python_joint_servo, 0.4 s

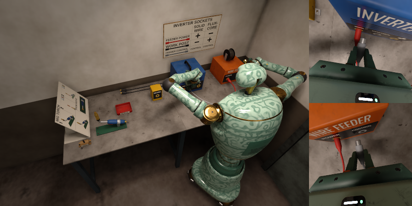R joints 98 77 -85 118 -131 91 17, 503 -372 954, 37 0 -93, -3 -100 -1, 21. L joints 121 37 -111 114 -121 84 -128, 519 151 954, 31 0 -95, -1 -100 0, 21. Torso joints 260. Base. Camera -475 745 2020, 65 -18 -74, -30 -95 -3
right.servo_j([1.708, 1.338, -1.477, 2.056, -2.291, 1.582, 0.302])
right.gripper.move(0.021)
left.servo_j([2.110, 0.650, -1.943, 1.983, -2.115, 1.472, -2.226])
left.gripper.move(0.021)
torso.move(0.260)
base.move(0.000, 0.000, 0.000)

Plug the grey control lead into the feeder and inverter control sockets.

right.servo_j([1.579, 1.339, -1.509, 1.994, -2.312, 1.398, 0.349])
right.gripper.move(0.000)
left.servo_j([2.049, 0.635, -1.958, 1.965, -2.157, 1.423, -2.193])
left.gripper.move(0.000)
